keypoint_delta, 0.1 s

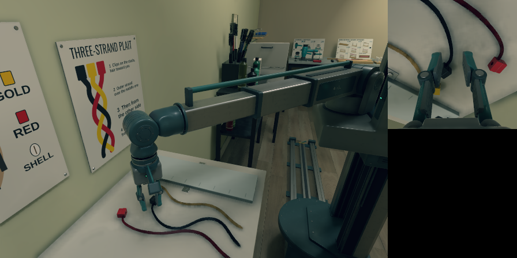R -129 446 464, 0 100 0, -91 0 -41, 29. Base. Camera 1271, -1 43 90, 100 2 0

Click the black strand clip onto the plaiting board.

R500507500 B500500500
